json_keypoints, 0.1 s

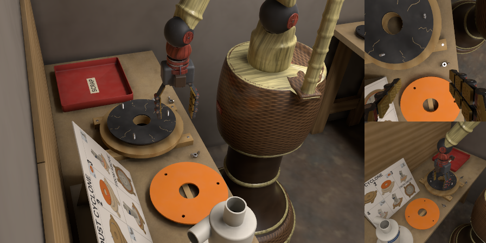R 425 192 200, 0 1 -100, -100 4 0, 92. Camera 672 1126 992, -21 -73 -65, -97 24 5
{"arm": {"points": [424.7, 190.7, 320.2, 480.8, 190.1, 200.2, 368.6, 194.0, 200.3]}}

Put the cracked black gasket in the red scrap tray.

{"arm": {"points": [428.7, 141.6, 298.7, 487.0, 142.6, 179.0, 371.7, 141.6, 178.4]}}
